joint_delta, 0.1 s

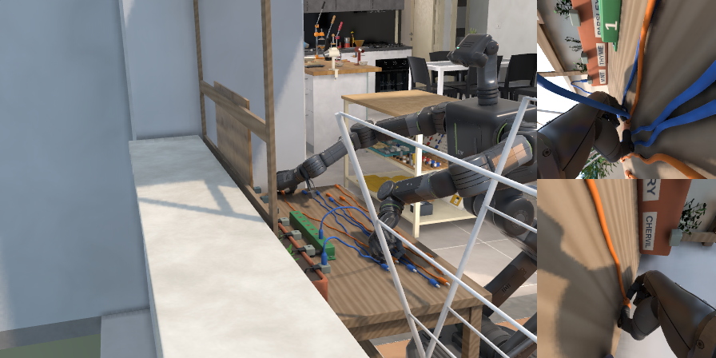R joints 75 47 -84 80 18 -81 37, 605 -458 2, -12 -75 -66, 99 -16 1, 3, tips 17 34 106, 18 60 108, 7 43 74, -10 41 66, -21 39 60. L joints 92 32 -112 104 39 -109 73, 490 270 3, -17 73 -67, -97 -23 0, 6, tips 14 -30 107, 18 -60 108, 6 -43 74, -10 -40 66, -21 -39 60. Torso joints 219. Base. Camera 1185 1647 685, -23 -93 -27, -97 25 -4

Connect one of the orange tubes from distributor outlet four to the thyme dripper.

R500499499499502500498497t500503499i500495498m500500500r500500500l500500500 L498499499498499501502499t503502500i501506500m500500500r500500499l500500500 B500500500
